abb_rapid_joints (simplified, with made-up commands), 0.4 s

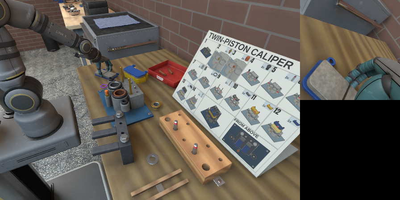R joints 2 -3 35 134 8 11 -7, 379 221 19, 1 1 -100, 84 54 1, 41, tips 12 9 105, 19 63 106, 5 63 106. Torso joints 453. Base. Camera 252 -620 457, 33 72 -62, 90 -44 -3
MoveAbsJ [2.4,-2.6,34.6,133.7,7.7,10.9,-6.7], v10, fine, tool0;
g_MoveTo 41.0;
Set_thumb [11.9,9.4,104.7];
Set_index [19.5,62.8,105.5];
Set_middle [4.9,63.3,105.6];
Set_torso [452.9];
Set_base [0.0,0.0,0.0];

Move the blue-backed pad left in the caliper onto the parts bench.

MoveAbsJ [2.4,-2.3,34.6,133.8,7.5,10.6,-6.9], v10, fine, tool0;
g_MoveTo 46.5;
Set_thumb [11.8,6.2,104.7];
Set_index [19.7,66.1,105.7];
Set_middle [5.1,66.3,106.0];
Set_base [-0.1,0.1,0.0];
